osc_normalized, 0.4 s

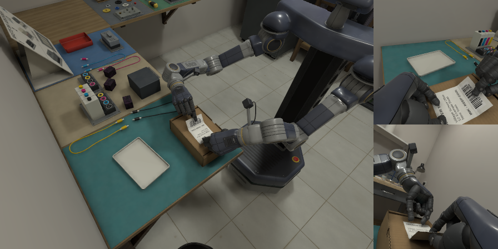R 623 -109 917, 9 74 -67, 39 59 71, 0, tips 14 42 123, 17 51 124, 7 45 62, -10 43 56, -22 42 51. L 629 -12 905, -10 -66 -74, -99 16 -1, 9, tips 15 -29 124, 15 -64 125, 6 -44 74, -10 -40 66, -21 -39 60. Base. Camera 985 298 1562, -39 -49 -78, -79 61 1

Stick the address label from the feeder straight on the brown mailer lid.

[0.000, 0.002, -0.001, 0.000, 0.000, 0.000, 1.00, 0.000, 0.000, 0.000, 0.000, 0.000, 0.000, 0.000, 0.000, 0.000, 0.000, 0.000, 0.000, 0.000, 0.000, 0.000, 0.004, -0.012, -0.032, 0.000, 0.000, 0.000, 0.80, 0.000, 0.000, 0.000, 0.000, 0.000, 0.000, 0.000, 0.000, 0.000, 0.000, 0.000, 0.000, 0.000, 0.000, 0.000, 0.000, 0.000, 0.000]
